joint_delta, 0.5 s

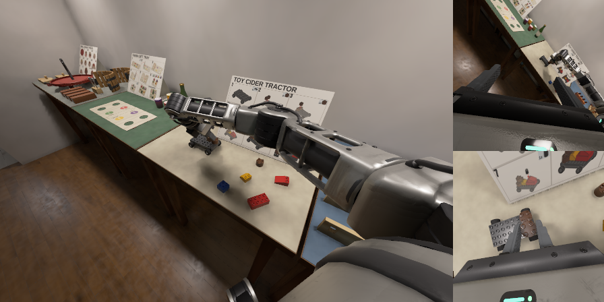R joints 78 13 -79 55 -138 99 104, 617 -206 90, 23 -53 -82, -91 -41 0, 30. L joints -15 66 71 113 -65 90 7, 334 411 372, 72 -54 -44, -38 -83 40, 110. Torso joints 331. Base. Head -26 40. Camera 116 -37 453, 68 -34 -65, -44 -90 0

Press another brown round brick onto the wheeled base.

R494487497475497490506470 B500500500 E500500
